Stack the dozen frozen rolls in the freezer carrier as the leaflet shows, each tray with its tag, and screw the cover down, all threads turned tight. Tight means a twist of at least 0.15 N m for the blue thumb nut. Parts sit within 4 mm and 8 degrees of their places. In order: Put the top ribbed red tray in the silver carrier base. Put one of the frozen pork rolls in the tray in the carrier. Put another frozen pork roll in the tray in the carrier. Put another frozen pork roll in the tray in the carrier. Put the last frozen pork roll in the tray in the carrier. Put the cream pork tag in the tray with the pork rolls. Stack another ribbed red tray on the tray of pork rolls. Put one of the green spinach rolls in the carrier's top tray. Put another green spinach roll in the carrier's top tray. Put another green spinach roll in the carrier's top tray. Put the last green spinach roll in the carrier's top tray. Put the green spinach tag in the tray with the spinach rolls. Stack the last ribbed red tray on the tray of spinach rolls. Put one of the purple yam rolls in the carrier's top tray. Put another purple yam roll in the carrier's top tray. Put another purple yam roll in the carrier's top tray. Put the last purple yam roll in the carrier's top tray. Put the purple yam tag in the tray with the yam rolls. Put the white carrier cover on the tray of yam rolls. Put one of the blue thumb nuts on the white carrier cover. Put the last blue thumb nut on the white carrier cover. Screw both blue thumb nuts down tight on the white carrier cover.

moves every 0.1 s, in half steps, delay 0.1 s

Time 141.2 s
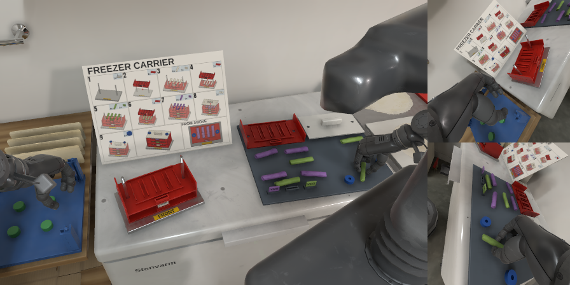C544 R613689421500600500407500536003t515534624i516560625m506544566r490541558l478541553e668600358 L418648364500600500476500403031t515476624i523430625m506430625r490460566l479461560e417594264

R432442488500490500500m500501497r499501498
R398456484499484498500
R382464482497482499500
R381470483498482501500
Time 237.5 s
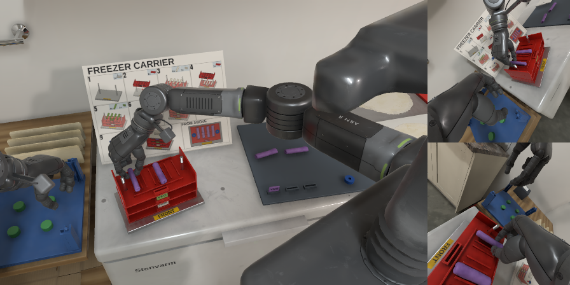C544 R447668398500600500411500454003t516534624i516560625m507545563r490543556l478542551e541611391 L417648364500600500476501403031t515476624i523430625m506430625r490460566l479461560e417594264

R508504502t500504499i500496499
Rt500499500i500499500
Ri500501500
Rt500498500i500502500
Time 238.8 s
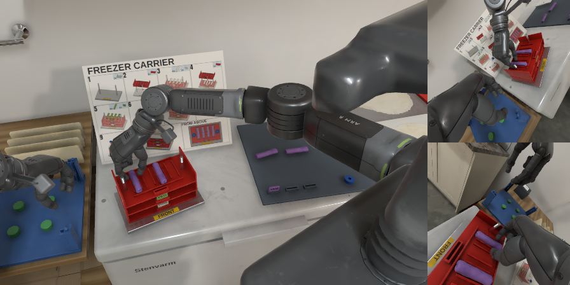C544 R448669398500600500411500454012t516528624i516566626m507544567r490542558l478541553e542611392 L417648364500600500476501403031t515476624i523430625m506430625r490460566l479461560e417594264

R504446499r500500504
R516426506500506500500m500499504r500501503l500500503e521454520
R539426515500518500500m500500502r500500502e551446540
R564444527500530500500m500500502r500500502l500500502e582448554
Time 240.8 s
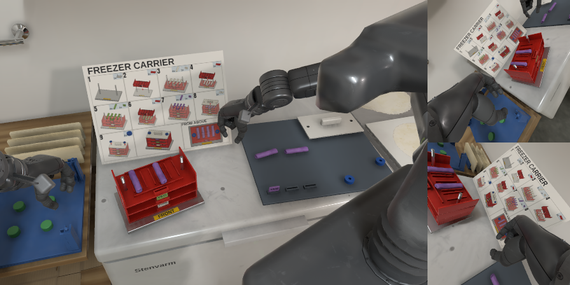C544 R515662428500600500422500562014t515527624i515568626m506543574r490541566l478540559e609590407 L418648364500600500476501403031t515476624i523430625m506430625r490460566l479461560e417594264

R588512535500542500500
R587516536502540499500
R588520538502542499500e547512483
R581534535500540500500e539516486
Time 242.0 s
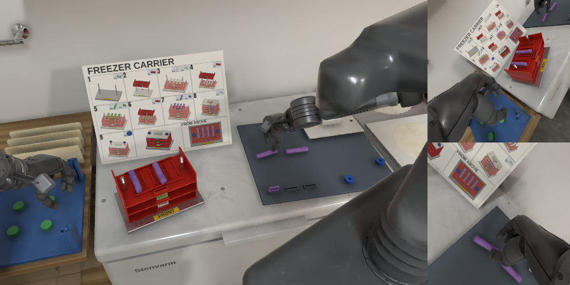C544 R545682441500600500462500592014t515527624i515568626m506543574r490541566l478540559e625600403 L418648364500600500476500403031t515476624i523430625m506430625r490460566l479461560e417594264

R502514496
R501530494
R501538494
R499530498
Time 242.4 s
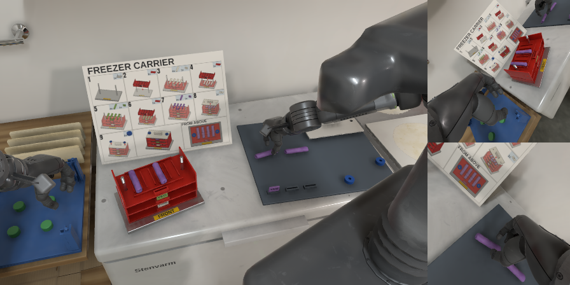C544 R545686440500600500462500592014t515527624i515568626m506543574r490541566l478540559e625602403 L418648364500600500476500403031t515476624i523430625m506430625r490460566l479461560e417594264

R502518499
R501506497
hold
Rt499502500i500496499
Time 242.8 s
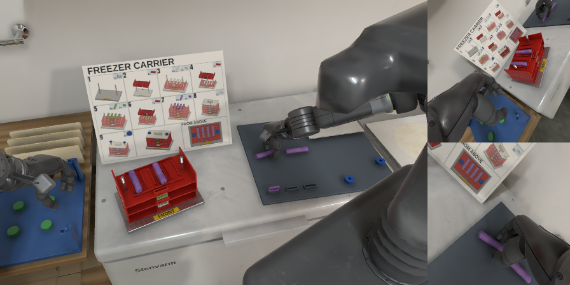C544 R545690440500600500462500592014t515527624i515568626m506543574r490541566l478540559e624604403 L418648364500600500476500403031t515476624i523430625m506430625r490460566l479461560e417594264

Rt500504500i501493500
hold
Rt500504500i500495500
Rt500503500i500496500
Rt500501500i500497499
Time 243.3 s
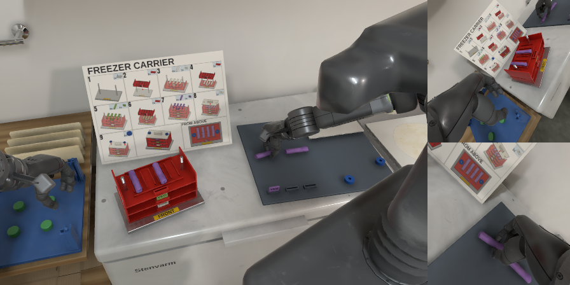C544 R545690440500600500461500592007t515531624i516562626m506543574r490541566l478540559e623604403 L418648364500600500476500403031t515476624i523430625m506430625r490460566l479461560e417594264

Rt500504499i501493498m500500499r500500499l501500499
Rt501508497i502490496m500500497r500500497l501500497
Rt501509497
Rt500510497m500500497r500500497
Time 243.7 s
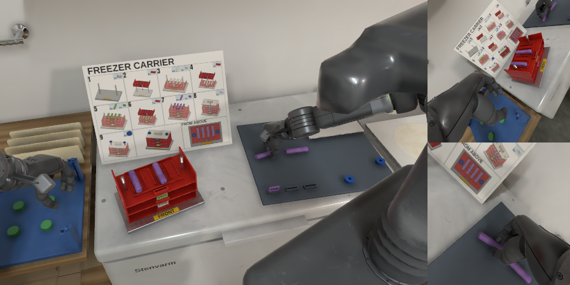C544 R545690440500600500462500592005t515531624i516559625m506544572r490541564l479540558e623604403 L418648364500600500476500403031t515476624i523430625m506430625r490460566l479461560e417594264

Rt501510498i501492498m500500497r500500497l500500498
Rt501509498m500500497l500500498
Rm500500497r500500497l500501498
hold
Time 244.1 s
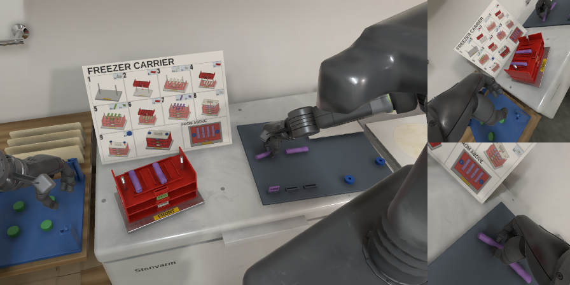C544 R545690440500600500461500592004t515533624i516558625m506544569r490541561l479540555e623604403 L418648364500600500476500403031t515476624i523430625m506430625r490460566l479461560e417594264

Rm500500497r500501497l500501498
hold
R502482499
R501454497500498500500m500500497r499501498l500501498e508476497
R486436493500490500500e506468498
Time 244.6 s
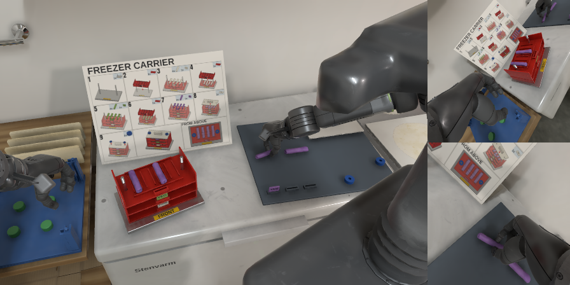C544 R545688440500600500461500592004t515533624i516558625m506544566r491541558l479541553e624604403 L418648364500600500476500403031t515476624i523430625m506430625r490460566l479461560e417594264

R464438483500476500500e497466502
R445452475500466500500
R438460472500460500500
R435468471500460500500
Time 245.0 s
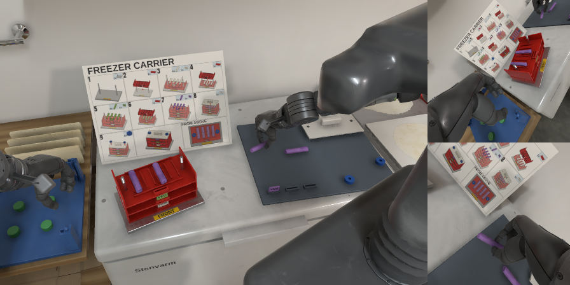C544 R537677437500600500446500584004t515533624i516558625m507544563r490542556l478542551e623598403 L418648364500600500476500403031t515476624i523430625m506430625r490460566l479461560e417594264

R438470472500460500500
R438470472501460502500
R441470472501460502500e461474509
R441472472500460500500
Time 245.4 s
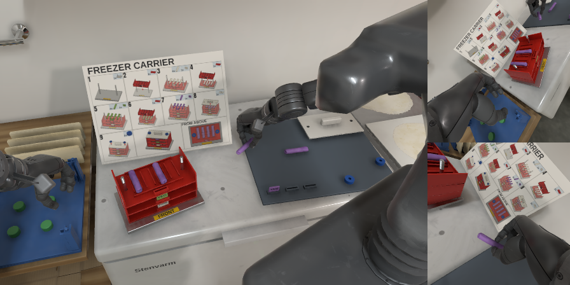C544 R525672432500600500425500566004t515533624i516558625m507544563r490542556l478542551e617595406 L418648364500600500476500403031t515476624i523430625m506430625r490460566l479461560e417594264

R439472473500460500500
R439472473498460501500
R438470472498460501500
R440470471500460500500
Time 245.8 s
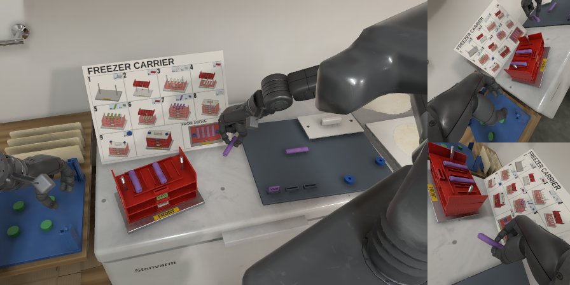C544 R512666426500600500410500543004t515533624i516558625m507544563r490542556l478542551e608590408 L418648364500600500476500403031t515476624i523430625m506430625r490460566l479461560e417594264

R440472471501460502500
R441472472501462502500
R441472472500462500500
R441472472500460500500e445508503
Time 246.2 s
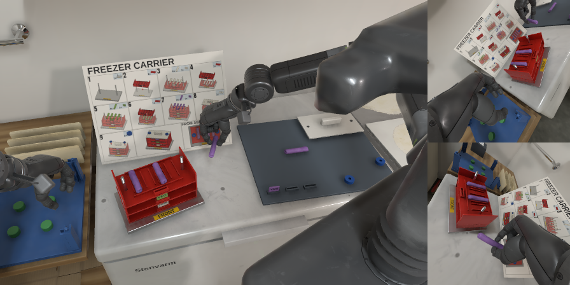C544 R500661421500600500402500518004t515533624i516558625m507544563r490542556l478542551e599588409 L418648364500600500476500403031t515476624i523430625m506430625r490460566l479461560e417594264

R439472473500458500500
R439472473501460502500
R441472472501460502500
R441474472500460500500
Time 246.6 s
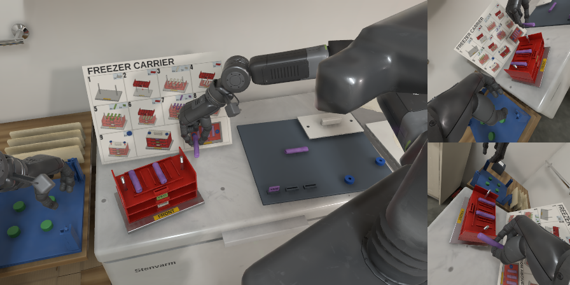C544 R487656416500600500400500490004t515533624i516558625m507544563r490542556l478542551e588591409 L417648364500600500476500403031t515476624i523430625m506430625r490460566l479461560e417594264

R441478472500460500500
R441492472500462500500
R445512475501464502500e421528483
R459538482501472502500e436532483
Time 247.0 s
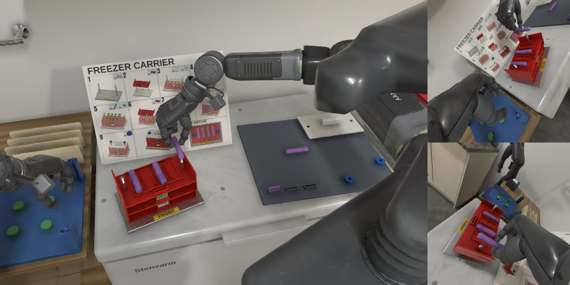C544 R475653410500600500407500464004t515533624i516558625m507544563r490542556l478542551e574596408 L417648364500600500476500403031t515476624i523430625m506430625r490460566l479461560e417594264

R481562489501484502500
R498570497
R504558499t503508498i501493498m500501499r500501500
R506532501
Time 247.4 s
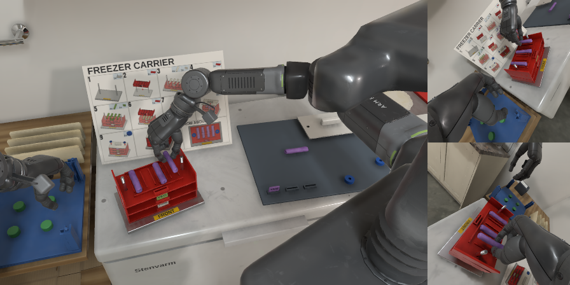C544 R470665409500600500411500454004t515533624i516558625m507544563r490542556l478542551e565603405 L417648364500600500476500403031t515476624i523430625m506430625r490460566l479461560e417594264

R504512499
hold
Rt500508498
hold
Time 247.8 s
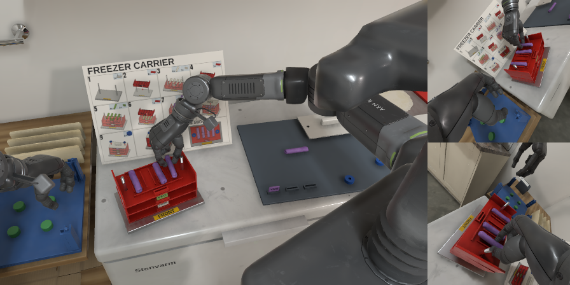C544 R470668409500600501411500455004t517533624i516559625m507545562r490543556l478542551e565606405 L417648364500600501476501403031t515476624i523430625m506430625r490460566l479461560e417593264

hold
hold
hold
R504498499
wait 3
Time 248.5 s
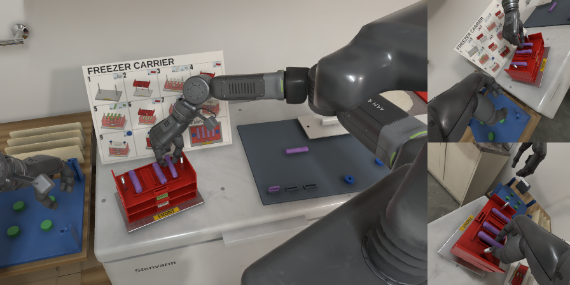C544 R471668409500600501411500455004t516533624i516559625m507545562r490543556l478542551e565606405 L417648364500600500476501403031t515476624i523430625m506430625r490460566l479461560e417594264

R503500498499496498500
R503504498500494500500t500506498i501494498
Rt500502499i500498499
R503500501500498500500t500499500i500501500
Rt500499500i500501500
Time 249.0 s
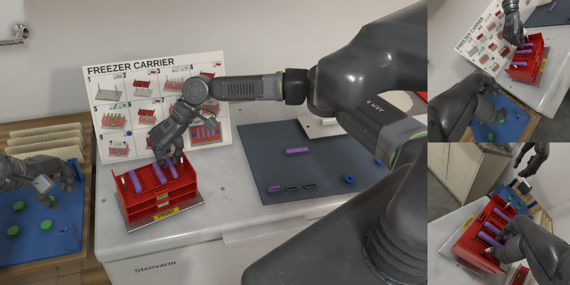C544 R471669409500600501412500452004t516533624i516559625m507545562r490543556l478542551e565607405 L417648364500600500476501403031t515476624i523430625m506430625r490460566l479461560e417594264

Rt500498500i500502500
Rt500498500i499502500
Rt500496500i499504500
Ri500503500
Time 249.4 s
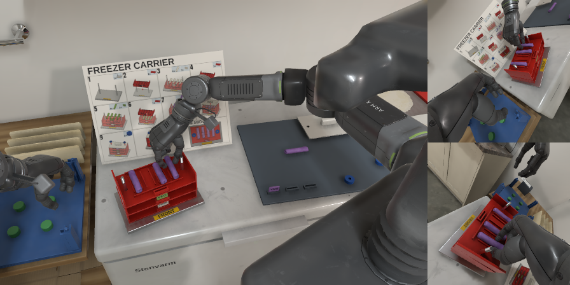C544 R471669409500600500412500452008t516530624i516562626m507545562r490543556l478542551e564607404 L417648364500600500476501403031t515476624i523430625m506430625r490460566l479461560e417594264

Rt500499500i500503500m500500502r500499504l500500502
Rm500499507l500499503
Rt499499500i499503500m500499505r500497504
R503496498m500499507r500499505l501498505
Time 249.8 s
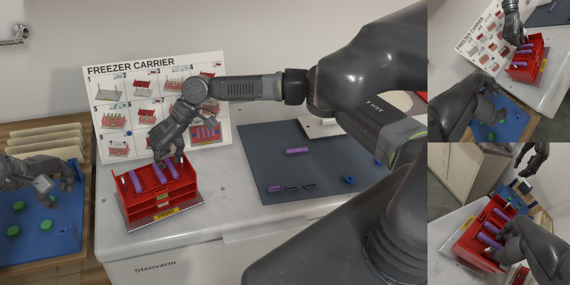C544 R471669409500600500412500452012t516528624i515565626m507544564r490542559l478541553e564607404 L417648364500600500476501403031t515476624i523430625m506430625r490460566l479461560e417594264

R503488498m500500505r500499505l500499503
R503462501i500501500m500500505r500500504l500500503
R507436503501498502500l500500502e506464506
R534426511501488502500m500500502r500500502e527462511
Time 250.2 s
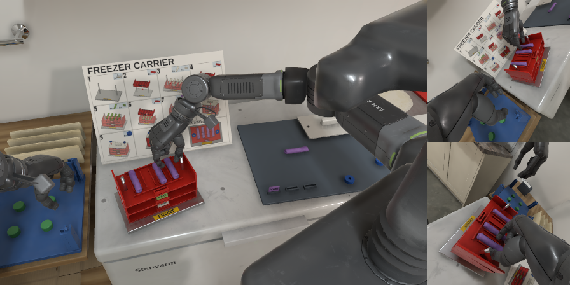C544 R471667408500600500412500452014t515527624i515568626m507543572r490540564l478540557e565606405 L417648364500600500476501403031t515476624i523430625m506430625r490460566l479461560e417594264

R565440519501478502500e549474515
R593468532504468502500r500500501l501500501e564494517
R605496535505462504500e572508514
R614516537505458504500l501499501e573518512
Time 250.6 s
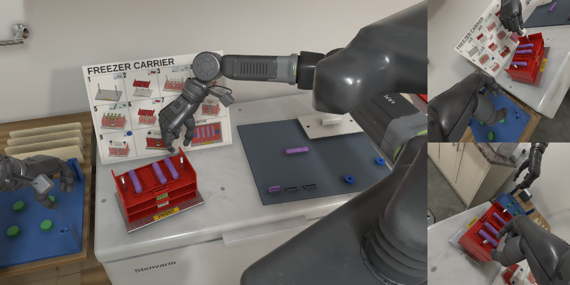C544 R481655412499600502419500441014t515527624i515568626m507543574r490540566l478540559e573600408 L417648364500600501476501403031t515476624i523430625m506430625r490460566l479461560e417594264

R614522537503458505500e566520509
R612524538503458505500e561522505
R615524539503458505500e562518502
R614526537503458505500e553518501
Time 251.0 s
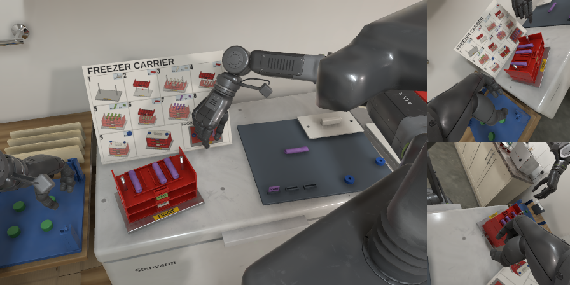C544 R503659420494600505439500421014t515527624i515568626m507543574r490540566l479539560e588603409 L418648364500600500476501403031t515476624i523430625m506430625r490460566l479461560e417594264

R614526537502458503500e547514498
R612524538503458505500e544510497
R613526540502460506500e541510497
R613526540501460504500e537510494
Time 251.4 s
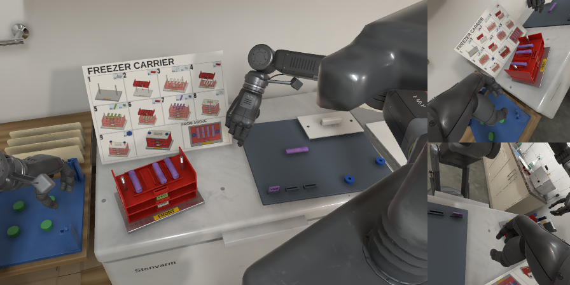C544 R524664428488599505464500407014t515527624i515568626m507543574r490540566l479539560e599606409 L418648364500600501476501403031t515476624i523430625m506430625r490460566l479461560e417594264

R613524540501458504500e530508494
R612526538502458506500e527508494
R611528536502458506500e523508494
R609532538501460504500e514510496
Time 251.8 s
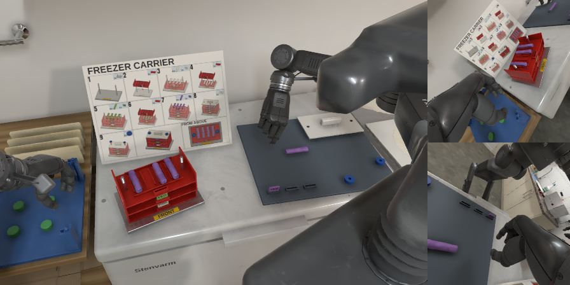C544 R547669435483599501492500400014t515527624i515568626m507543574r490540566l479539560e607608408 L418648364500600500476500403031t515476624i523430625m506430625r490460566l479461560e417594264

R604540537501462504500e504514499
R573550526499474503500
R537554512500486500500
R511540502
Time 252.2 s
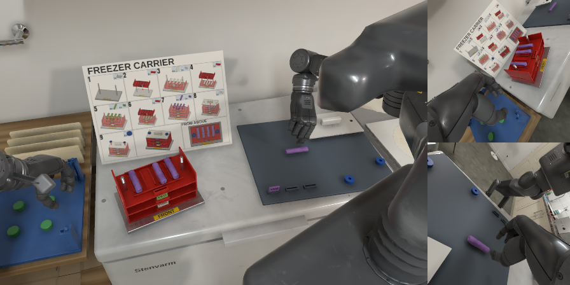C544 R566677442479598496516500401014t515527624i515568626m507543574r490540566l479539560e609611407 L418648364500600500476500403031t515476624i523430625m506430625r490460566l479461560e417594264

R503516501502498499500
hold
hold
hold
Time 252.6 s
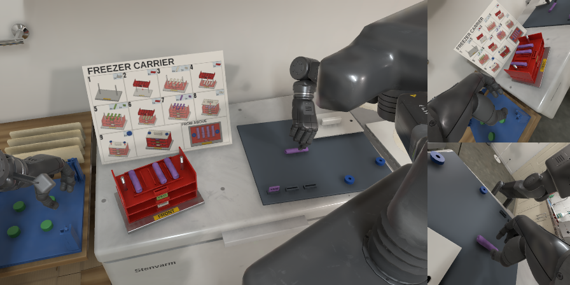C544 R567682443479598496519500402014t515527624i515568626m507543574r490540566l479539560e607613407 L418648364500600500476500403031t515476624i523430625m506430625r490460566l479461560e417594264

hold
R499498498
R496498498
hold
hold
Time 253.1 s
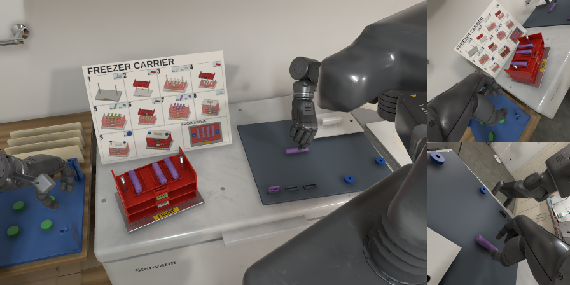C544 R567682443480598496519500402014t515527624i515568626m507543574r490540566l479539560e607613407 L418648364500600500476500403031t515476624i523430625m506430625r490460566l479461560e417594264

hold
R503514498
R503530501500502500500
R503538501
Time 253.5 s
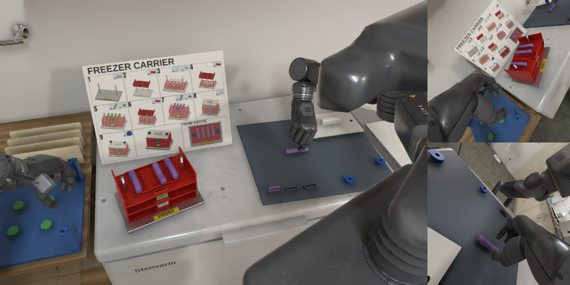C544 R567684443480598496519500402014t515527624i515568626m507543574r490540566l479539560e607614407 L418648364500600500476500403031t515476624i523430625m506430625r490460566l479461560e417594264

R501532502
R502518499
R502506499
hold
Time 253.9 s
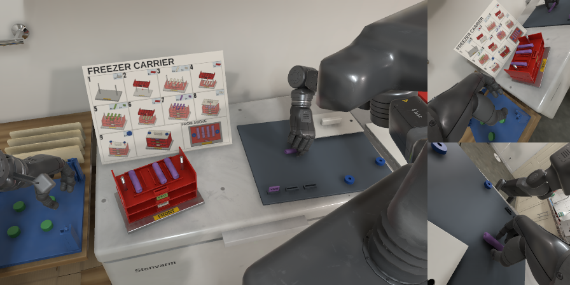C544 R567690443480598496518500402014t515527624i515568626m507543574r490540566l479539560e604617407 L418648364500600500476500403031t515476624i523430625m506430625r490460566l479461560e417594264

Rt500502500i500497500
Rt500504500i500495500
Ri500494500
Rt500504501i501494500
Ri501494500
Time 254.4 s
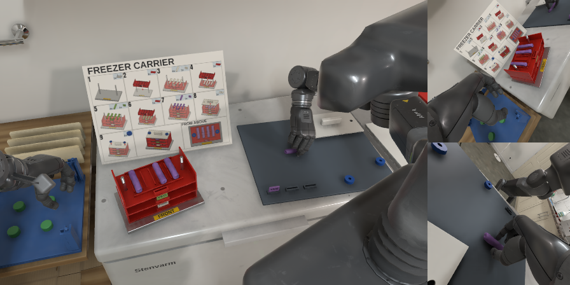C544 R567690443480598496518500402009t515530624i515564626m507543574r490540566l479539560e604617407 L418648364500600500476500403031t515476624i523430625m506430625r490460566l479461560e417594264

Rt500504500
Ri501494498
Rt500508497i501490496m500500498r500500497l500501498
Ri501491497m500500497l500500497
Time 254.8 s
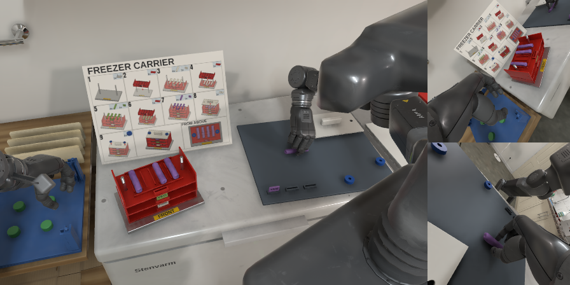C544 R567690443480598496518500402006t515532625i516562626m507543574r490540566l479539560e604617407 L418648364500600500476500403031t515476624i523430625m506430625r490460566l479461560e417594264

Rt501506498i501494499r500500497
Rt501504499i501497500m500500497r500500497l500500498
Rm500500497l500501498
Ri500497499r500501498
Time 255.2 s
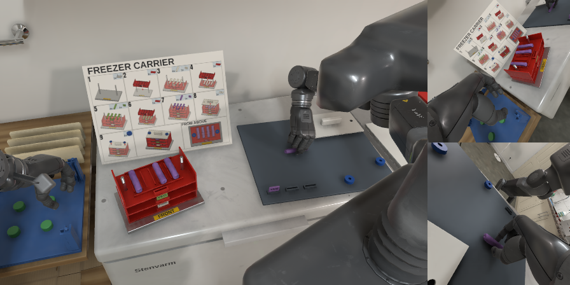C544 R567690443480598496518500402004t515532624i516559626m507544571r490540563l479539557e604617407 L418648364500600500476500403031t515476624i523430625m506430625r490460566l479461560e417594264

Rt500504499
hold
hold
R501470497
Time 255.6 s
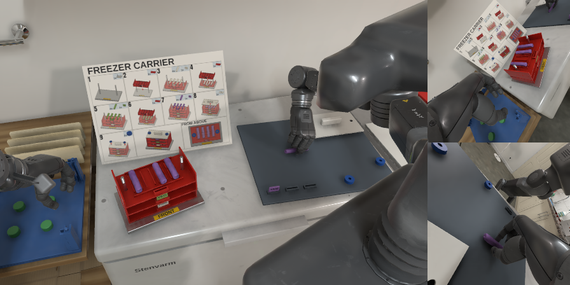C544 R567690443480598496518500402005t515532624i516559625m507544569r490541561l479540555e604617407 L418648364500600500476500403031t515476624i523430625m506430625r490460566l479461560e417594264

R494444494500502500500
R463432484501514502500e521466506
R427442467500524500500e511472502
R406454457500532500500e504482502
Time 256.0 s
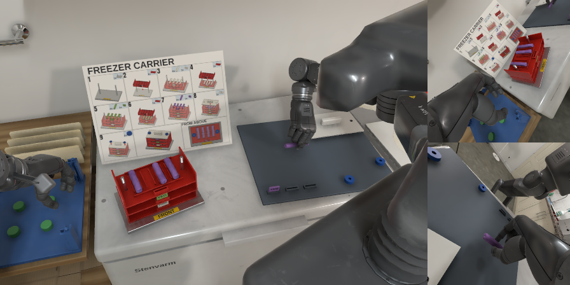C544 R564682442479598497515500401005t515532624i516560626m507544568r490541561l479540555e607613407 L418648364500600500476500403031t515476624i523430625m506430625r490460566l479461560e417594264

R398460455500534500500e497490502
R398466455498534501500t501505499r500501499e489496502
R398468455498534501500t501506498i501495498m500500499l500500499e485494503
R398468455499534503500t501507498i501494498m500500498r500501498l500501498e483490504
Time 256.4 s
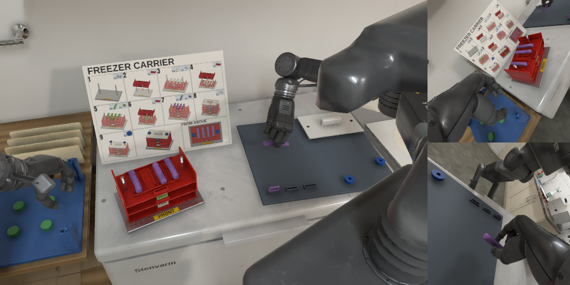C544 R545674434480598502492500400005t515532624i516560626m507544568r490541561l479540555e607610408 L418648364500600500476500403031t515476624i523430625m506430625r490460566l479461560e417594264

R398470455501534502500i501493498m500500497r500501498
R398468455501534502500t500508498i501492498m500500497r500501497l500501498
R398468455501534502500m500500497l500501498
R399468457501536502500t500509498i501492498m500501498r499501498e465488504
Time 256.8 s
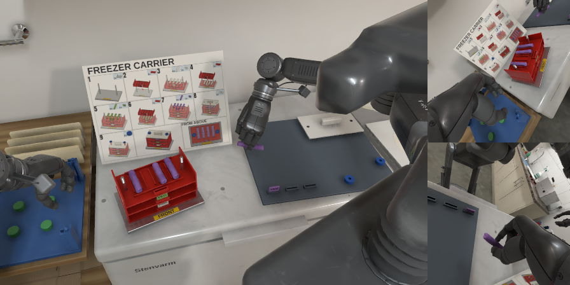C544 R525668426481598506470500405004t516533624i516559625m507544566r490542559l478541553e602609409 L418648364500600500476500403031t515476624i523430625m506430625r490460566l479461560e417594264

R399468457499536503500t501509498m500501498e456482506
R398468455499534503500
R399470457500534500500
R398468455500534500500
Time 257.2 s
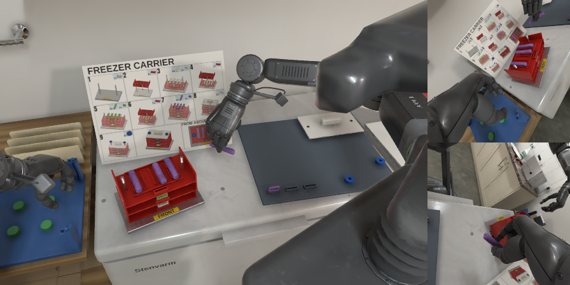C544 R504662417482598511448500415003t515534624i516559626m507545563r490543557l478542552e594606409 L418648364500600500476500403031t515476624i523430625m506430625r490460566l479461560e417594264

R399468457501536502500t501507498r500500499l500500499e436474497
R398468455501534502500e431468493
R401470456501534502500t501506498i501493497l501500500e426464490
R399474457501534502500e420470484
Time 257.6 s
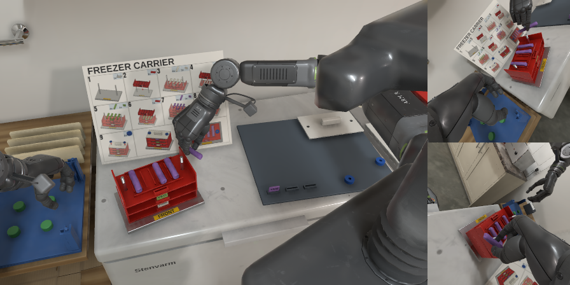C544 R483656409486598515429500429003t515534624i516559626m507545563r490543556l478542551e581601409 L417648364500600500476500403031t515476624i523430625m506430625r490460566l479461560e417593264

R399480457501536502500i501493498m499500501r500500501e415466477
R406502460501534502500t500508498i501492498
R419526465501528502500m499500500
R451552480501518502500t501509498i502491497m500500499r500500499
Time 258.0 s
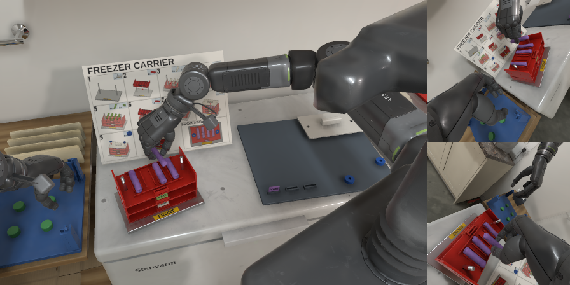C544 R463653400489598518415500448004t516533624i516559625m506545564r490543557l478542551e564595405 L417648364500600500476501403031t515476624i523430625m506430625r490460566l479461560e417594264

R484566494
R504564502
R507546503t500506498i500494498e493524497
R503522501t501504499i500496499m500500502r500500501l500499501
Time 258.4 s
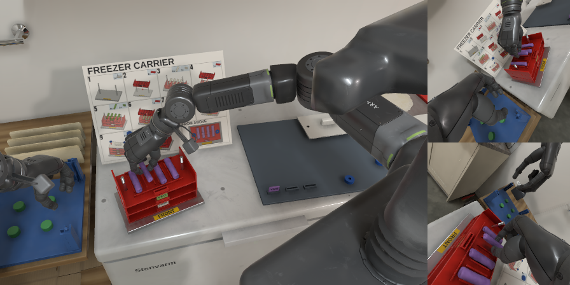C544 R456665398491598519411500455003t516533624i516559625m506545563r490543556l478542551e558601402 L417648364500600500476501403031t515476624i523430625m506430625r490460566l479461560e417594264

Rm500499503r500499502l500499502
Rm500499504r500499503
R504498499t500504499l501499502
hold
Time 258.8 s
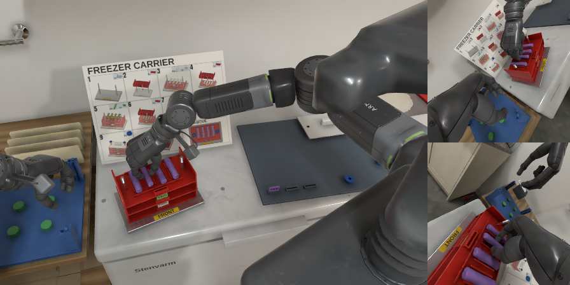C544 R456668398490598519411500455004t516533624i516560626m506544565r490542558l478541553e557602402 L417648364500600501476501403031t515476624i523430625m506430625r490460566l479461560e417594264

R506500501
R506504501
R504504502t500502499i500498499
Rt501500500i500499500
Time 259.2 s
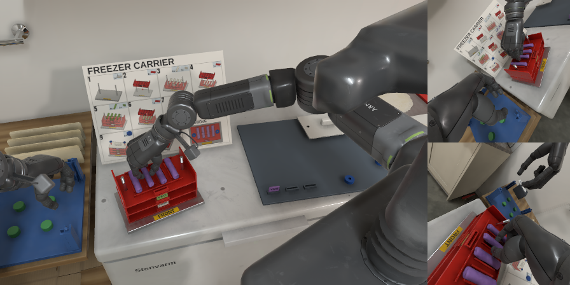C544 R457669398490598519411500455004t516533624i516560626m506544567r490542559l479540554e557602402 L417648364500600500476501403031t515476624i523430625m506430625r490460566l479461560e417594264

Rt500499500i500501500
Rt500499500i500502500
Rt500498500i500503500
Rt500497500i500503500
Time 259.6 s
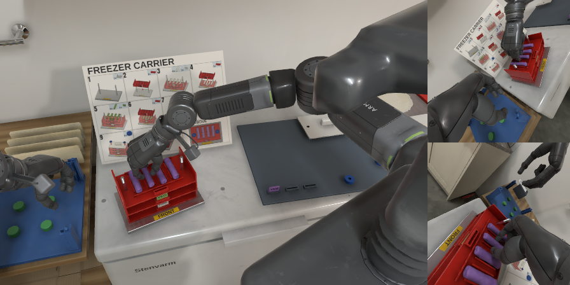C544 R457669398490598519411500455006t516531625i516561626m506544567r490542559l479540554e557602402 L417648364500600500476501403031t515476624i523430625m506430625r490460566l479461560e417594264

R504498499t499495500i499505500m500500502r500500502l500500502
Ri499503500m500500505
Rt499495500m500500505
Rm500500505r500500502l500500502
